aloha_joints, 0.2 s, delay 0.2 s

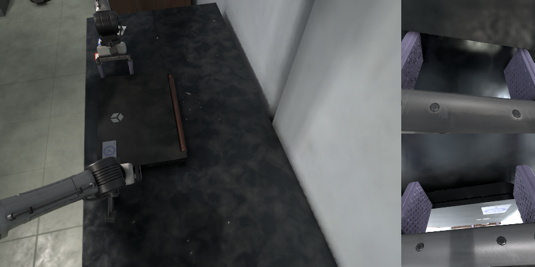R joints 65 66 -96 99 104 -52 -75, 443 -331 27, -5 46 -88, -100 -10 0, 94. L joints 64 45 -99 116 65 -47 -10, 399 101 26, 5 -46 -89, -100 -10 0, 94. Torso joints 305. Base. Camera 639 -714 755, 5 57 -82, 100 -9 0
[1.110, 0.784, -1.730, 2.029, 1.126, -0.823, -0.166, 1.00, 1.140, 1.146, -1.684, 1.724, 1.822, -0.906, -1.304, 1.00, 0.305, 0.000, 0.000, 0.000]

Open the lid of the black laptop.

[1.102, 0.756, -1.728, 2.011, 1.130, -0.821, -0.156, 1.00, 1.134, 1.128, -1.688, 1.729, 1.817, -0.897, -1.275, 1.00, 0.304, 0.000, 0.000, 0.000]
